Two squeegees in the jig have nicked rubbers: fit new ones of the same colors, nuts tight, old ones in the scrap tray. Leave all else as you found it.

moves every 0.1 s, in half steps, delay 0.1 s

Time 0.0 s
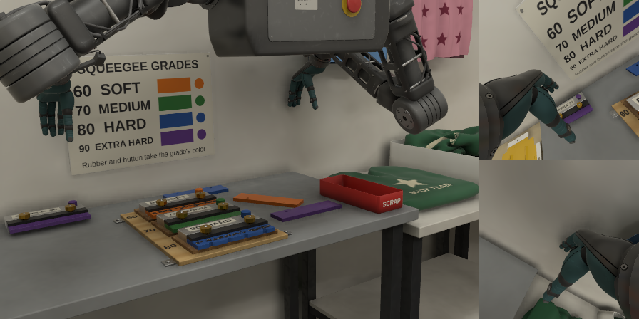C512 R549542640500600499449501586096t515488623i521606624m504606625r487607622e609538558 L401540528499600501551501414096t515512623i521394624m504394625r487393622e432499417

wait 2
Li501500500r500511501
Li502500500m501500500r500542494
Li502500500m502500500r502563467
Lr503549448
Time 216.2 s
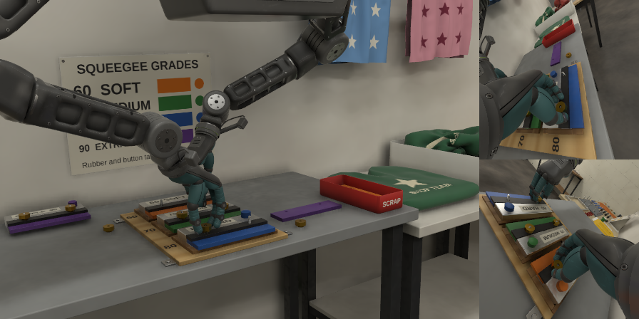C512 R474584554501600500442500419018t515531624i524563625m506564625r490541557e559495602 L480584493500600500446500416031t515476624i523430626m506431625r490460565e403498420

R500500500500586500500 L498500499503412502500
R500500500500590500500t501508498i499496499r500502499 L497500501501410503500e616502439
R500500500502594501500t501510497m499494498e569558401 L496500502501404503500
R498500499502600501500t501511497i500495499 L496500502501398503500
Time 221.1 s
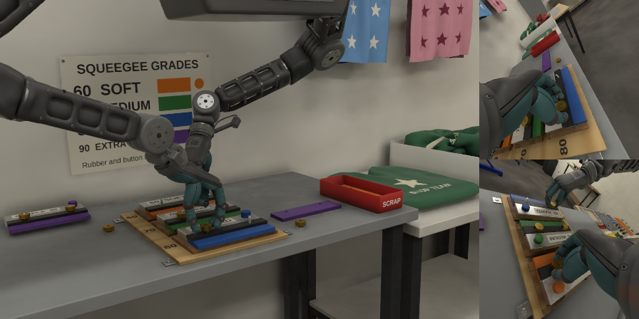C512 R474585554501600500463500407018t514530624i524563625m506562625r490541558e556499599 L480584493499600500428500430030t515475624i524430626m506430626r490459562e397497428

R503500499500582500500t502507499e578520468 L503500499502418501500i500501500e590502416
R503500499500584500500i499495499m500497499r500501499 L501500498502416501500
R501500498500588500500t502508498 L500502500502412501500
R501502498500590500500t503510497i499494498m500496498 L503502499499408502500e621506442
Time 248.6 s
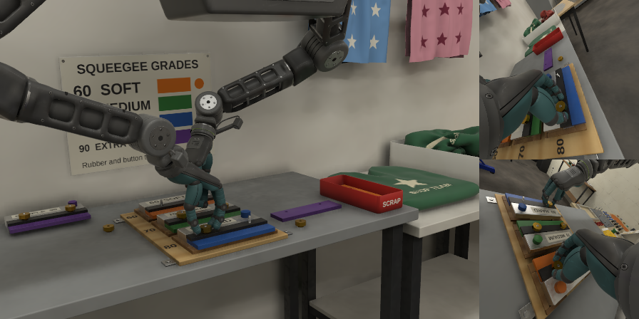C512 R474585554501600500457500410017t514530624i524561625m507563625r490541558e560500598 L480584493500600500432500426029t516475624i523431626m507432625r490459560e400497424

R500500500500584500500 L500500500502416501500e600502423
R500500500500586500500r500501499 L500500500502412501500
R500500500500588500500 L502500501501408503500r500500501
R500502500500594500500 L503502499499404502500e630508455
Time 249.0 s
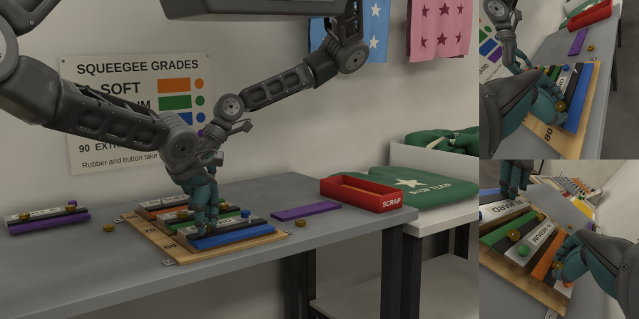C512 R474585554501600499419500441017t514530624i524561626m507563625r490542557e572502592 L480584493500600501475501403030t515475624i524430626m507431626r490460565e419498408

R500500500503600499500 L503500499499400502500
R500500500503604499500 L499500502501394503500t500496501i500506500m500506500
R502500501503612499500 L500500500501386503500
R501502503501614498500 L502500501500388500500t500495500i500506500m500506500e651508516
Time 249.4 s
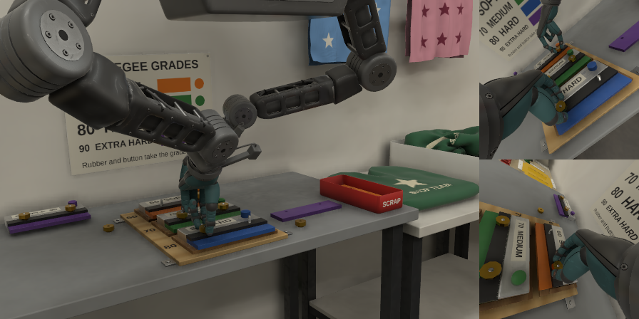C512 R474585553501600499401501511017t514530624i524561626m507563625r490543556e584514570 L479585492499600500549501413028t515475624i524432626m507432626r490460566e445499401

R501500503501598498500 L502500501500406500500t500498499i500502499m500501499
R502500501503562499500t502507499i499497499m499496499 L502500501499438502500t500494499i499503499m500503499r500500499
R502500501503508499500t500502500i500499500m500499500 L502500501499492502500t501490497i499505498m499504498r500500497
R500502500501458498500t500498500i500501500m500501500 L501500503500542500500t501488497i499506498m499505498
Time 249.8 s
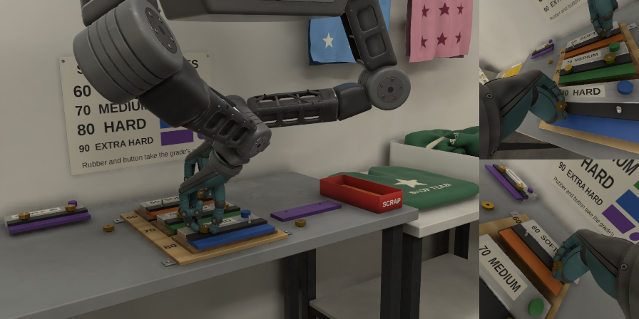C512 R474585554500600499427501568017t515530624i524561626m507564625r490543556e583523544 L479585492499600500591501458019t515471624i524436625m507437625r490460566e469500404

R499502502501414498500t499496500i500503500m500504500 L501500503500586500500t502491497r500500497
R500500500500390500500t499495500i500508500m500506500r500500501 L501500503500608500500t501493498i499505499m500502499r500500497e353496484
R501498503500386500500t500495500i499508500r500498505 L501498503500612500500
R499500502498392499500t500498500i499505500m500502500r500499505 L499498502501606498500r500500497
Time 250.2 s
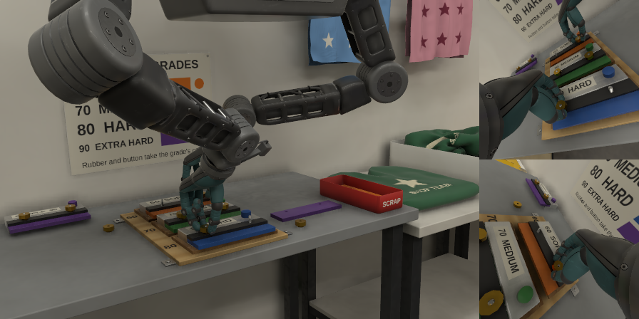C512 R474585553501600500404501528025t514526624i524565626m506568626r490543556e585518561 L479585492499600500562501421017t515470624i524436625m506439624r490459562e452499401

R502502501498398499500t501500500i500501500r500499505 L502500501501600498500t500491498i500506499m500503500
R501500503497404501500r500499505 L502500501500594500500m500503499r500499497
R502498504497408501500 L502500501498590499500t500490498i499507498e377500557
R501498503498412499500r500499503 L500500500498588499500i499506498r500499498
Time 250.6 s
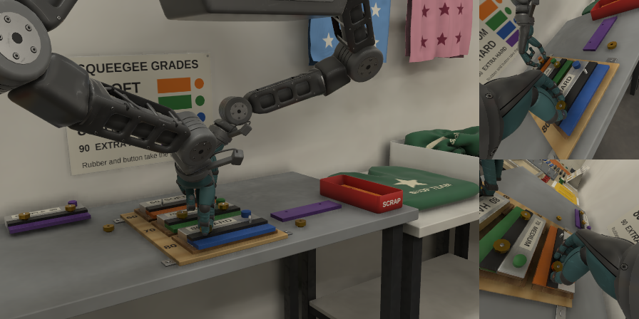C512 R474585554500600501409501459030t515524624i524570626m507570626r490541563e576505588 L479585493498600501496501400017t515470624i524437626m506439625r490459558e425498405

R499498502498414499500 L499500502498584499500t502488497r500499499
R500500500498416499500 L500500500500582500500
R501500498498416499500 L500500500499580497500t501489497m500503499r500499499
R500498500498418499500 L500500500499580497500
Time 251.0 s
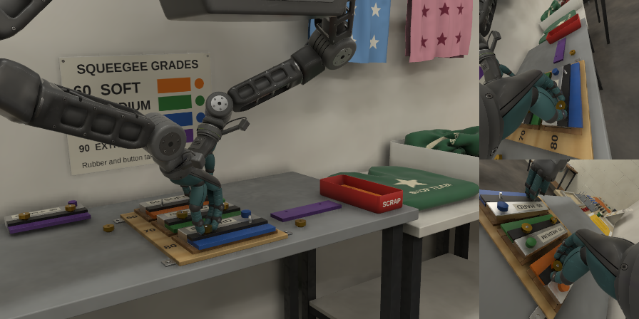C512 R474585554500600501447501415030t515525624i524570626m507570626r490540566e561498599 L480585493498600501441500419017t515470624i524437625m506439624r490458556e404498419

R500498500498420499500t500505500i500493500m500494500 L502500501498580499500
R500500500498418499500 L502500501498584499500
R500500500500414500500t500505500i500493500m500494500 L502500501498586499500
R500500500500416500500t499500500i499498500m500498500 L500500500498586499500
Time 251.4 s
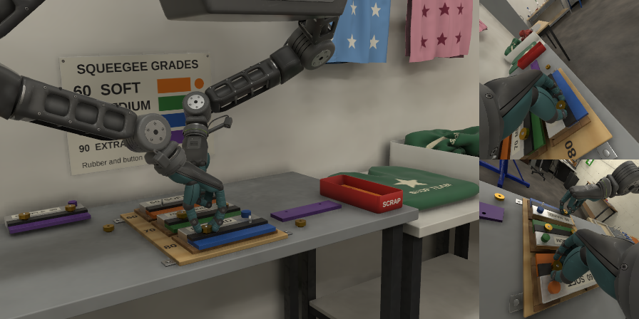C512 R474585554500600500501500400022t515528624i524565626m506565626r490540566e547498599 L480585493499600501407500463017t516469624i524437625m506439625r490457556e391497439

R498500499500424500500t500504499i499497499m500498499r500500499e425490492 L501500498499578502500
R498500499500440500500t500509497i499495498m500497498r500500497 L500500500499562502500
R500498500501466498500 L503498499498534499500
Rt500507498i499494498m500497499r500500497 L502500501498512499500
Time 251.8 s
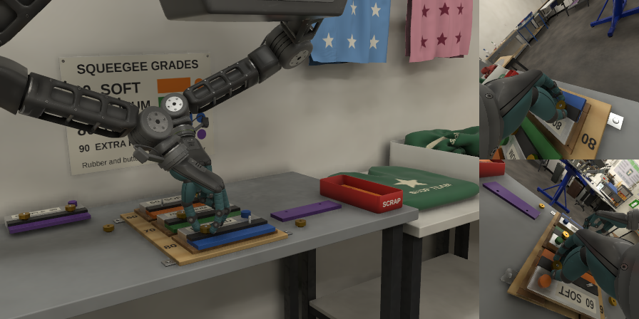C512 R474585554500600499551499414018t516529624i524563626m506562625r490540565e533497598 L480585493499600502401499514017t516469624i524437626m506439625r490457556e386498460

R500500500r500500497 L501500498
hold
Rr500501497 Lt499490497i499507498
hold
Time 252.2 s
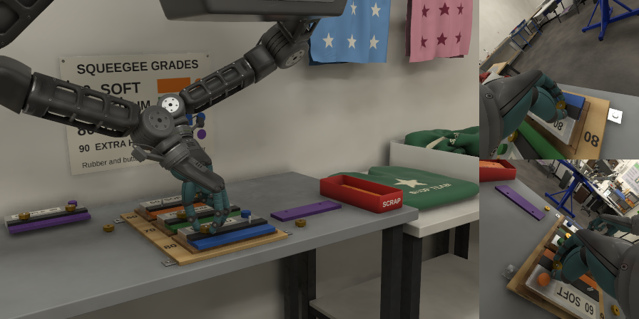C512 R474585554501600500555499416018t515529624i523563626m507562625r490540561e531497597 L480584493500600501402500519017t516469624i524437626m506439625r490457556e386498462

Rr500501497
L503500499
hold
Rr500501499
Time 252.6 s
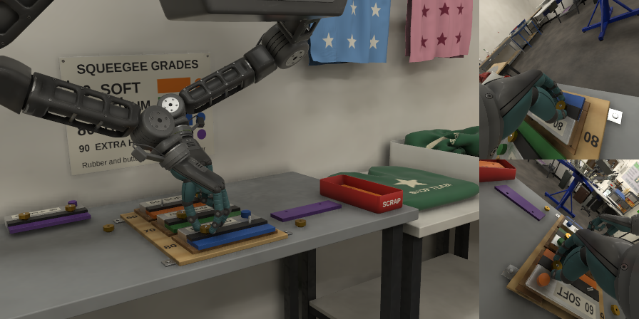C512 R474585554501600500555499416018t515529624i523563626m507562625r490542558e531497597 L480585493500600501402500519017t515470624i524437625m506439625r490457556e386498462

hold
hold
R500498500500524500500 L502500501500478500500t500493498i499504499m500502499
R500498500500548500500 L502500501500452500500t500498500i500501500m500501500
R503500499500570500500 L501500498500430500500t500502500i500498500m500499500
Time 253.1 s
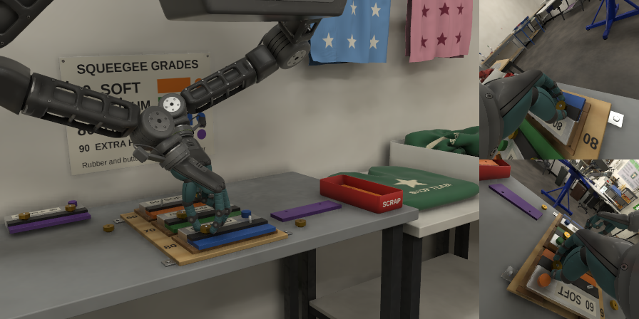C512 R474585554501600500546499411018t514529624i523563625m507562625r490542557e533497598 L481585493500600501400500510017t514470624i524437625m506439625r490457556e386498461

R500500500500580500500 L501500498500418500500t501503500i500496500m500496500
R501500498500586500500e581500509 L501500498500414500500t501505500i500494500m500493500r500500501
R501500498500584500500t503508499i500495499 L501500498502416501500t502505500m500493500r500501505
R502500501502580501500t503509498r500501499 L499500502502418501500t501502500m500496500
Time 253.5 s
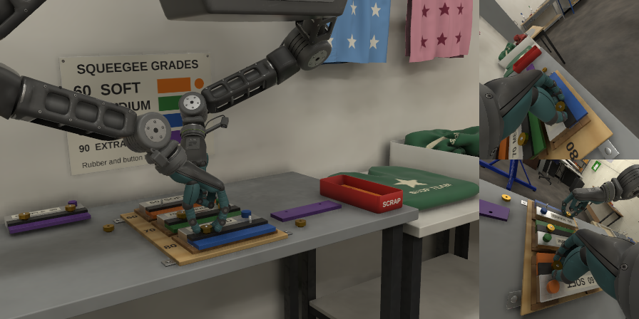C512 R474585554501600500493500400018t514529624i524562625m507562625r490542557e547498599 L481585493500600500410500456027t514475624i524432625m506433625r490457556e390498440

R502500501502580501500t503510498i499494499m499496499 L498500499502420501500r500501505
R503500499499580502500t503508498e579512482 L500500500502418501500r500501505
R503500499499580502500t503509498i499493498 L500500500502418501500i499500500r500501505
R503500499500582500500t503511497m500496498e574524463 L500500500502416501500r500501503e597500421
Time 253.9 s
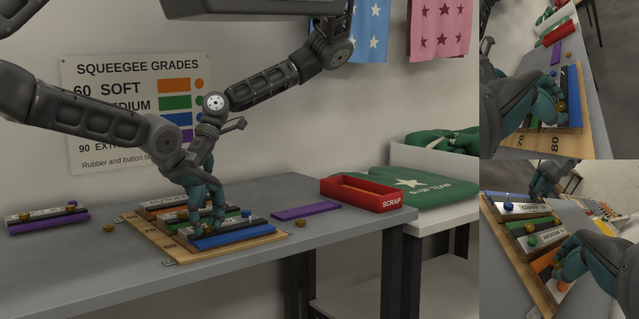C512 R474585554501600500442500419017t514530624i524562626m506561625r490543556e562499598 L480585493500600500447500415030t515476624i524431626m506431625r490459564e404498420

R500500500500586500500 L499500502501414503500
R501500498500590500500 L499500502501410503500
R501500498500592500500 L500500500501406503500e629504449
R499500497503598499500 L498500499501400503500
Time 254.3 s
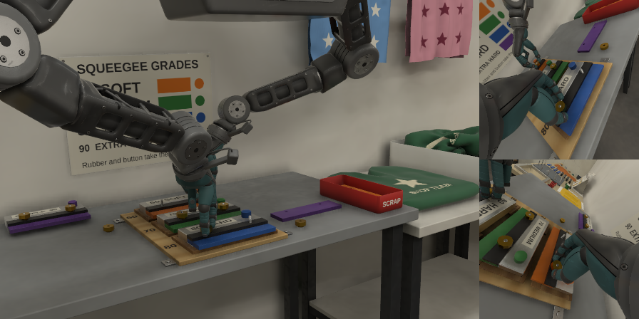C512 R474585554501600499406500466017t514530624i525562626m506561625r490543556e576505589 L480585493500600500504500400030t515476624i523431625m506431625r490460566e424498406

R499500497503602499500 L500500500501396503500t500495500i500505500m501504501
R499500497503612499500 L500500500501388503500e654506497
R500500500502616501500 L500500500501386503500t500495500i500506500m500505500
R500500500503600499500 L500500500501400503500t500495500i500505500m500505500
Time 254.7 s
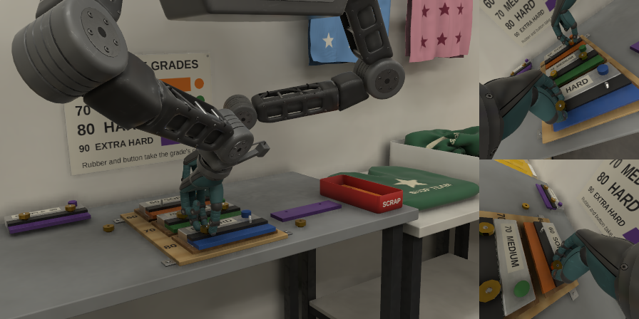C512 R474585554501600499407501536017t514530624i525562626m506561625r490543556e585517563 L480585492500600500569501428022t515472625i523435626m507434626r490460566e452499401

R500500500503576499500t504511498i498493498 L500500500499426502500t500498499i500501499m500501499
R500500500501542498500 L499500502499458502500t500495498i500503498m500503498r500500499
Rt504509498m500498499 Lt501491497i499504498m499505497r500500497
Rt504510497m500497499 Lt501490497i499505499
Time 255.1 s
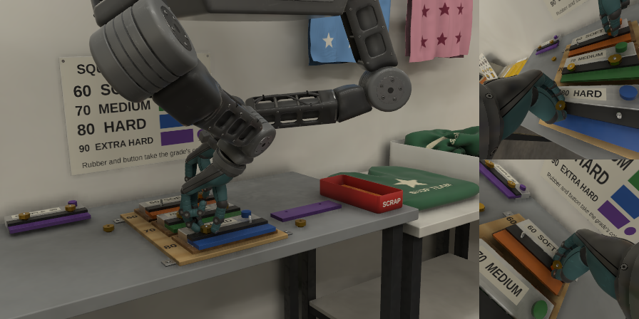C512 R474585554500600499432501573017t515530625i524562626m506561624r490543556e582523540 L480585492499600500594501465019t515470624i524437625m506436625r490460565e472499405

R500500500t504511497 Lr500500497
Ri498492497 Lm500504499r500500497
R500500500500502500500
Lt501491498r500500497
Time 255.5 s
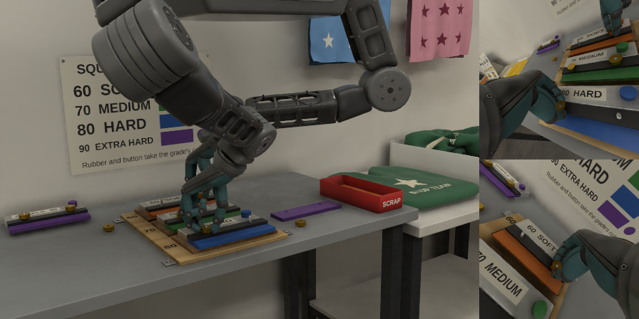C512 R474585554500600500432501573017t516530624i524562626m506561625r490543556e582523539 L480585492499600500594501465017t515469624i524438625m506437625r490460561e473499405

L497498501
Lr500499497
hold
hold
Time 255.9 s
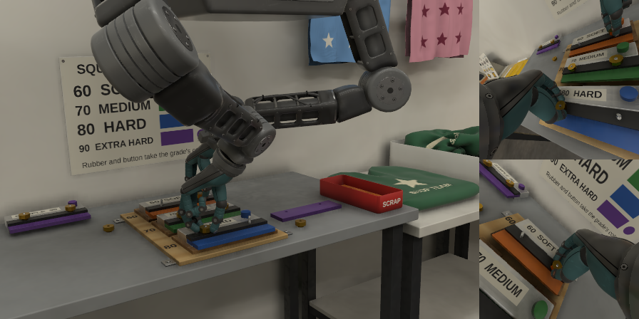C512 R474585554500600500432500573017t516530624i524562626m506561625r490543556e582523539 L479585492499600500594501465017t515470624i524438625m506437625r490459557e472499405

R500500500500476500500t502508498i499494498m500498499 L500498500500524500500t502487497i499506498m500506498r500499499
R500500500500450500500t501503500i500498500m500499500 L500500500500550500500t502483495i499508497m500508497
R498500499500416500500t500499500i500501500m500501500e523470624 L499500502500584500500i499509497r500499499e387500474
R498500499498394499500t499497500i500502500m500504500 L499498502501604498500t501483494m500509497
